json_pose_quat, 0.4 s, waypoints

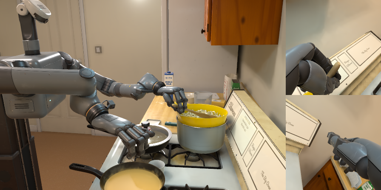R 504 -467 1165, 31 -26 -91, 71 -58 41, 0, tips 66 95 79, 27 81 104, 6 85 110, -16 79 105. L 672 -87 1157, 40 -49 -77, -65 45 -62, 0, tips 16 -42 122, 24 -51 125, 6 -49 121, -14 -42 56. Base. Camera 568 -1065 1507, -5 96 -28, 100 4 -3
{"right": {"position": [0.504, -0.467, 1.165], "rotation": [0.190, 0.884, 0.418, 0.088], "gripper": 0.000, "thumb": [0.066, 0.095, 0.079], "index": [0.027, 0.081, 0.104], "middle": [0.006, 0.085, 0.110], "ring": [-0.016, 0.079, 0.105]}, "left": {"position": [0.672, -0.087, 1.157], "rotation": [0.079, -0.412, 0.847, -0.326], "gripper": 0.000, "thumb": [0.016, -0.042, 0.122], "index": [0.024, -0.051, 0.125], "middle": [0.006, -0.049, 0.121], "ring": [-0.014, -0.042, 0.056]}, "base": [0.000, 0.000, 0.000]}

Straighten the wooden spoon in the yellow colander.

{"right": {"position": [0.504, -0.468, 1.164]}, "left": {"position": [0.715, -0.117, 1.157], "rotation": [0.137, -0.534, 0.776, -0.305], "thumb": [0.020, -0.062, 0.113], "index": [0.023, -0.037, 0.119], "middle": [0.006, -0.044, 0.118], "ring": [-0.013, -0.042, 0.056]}}
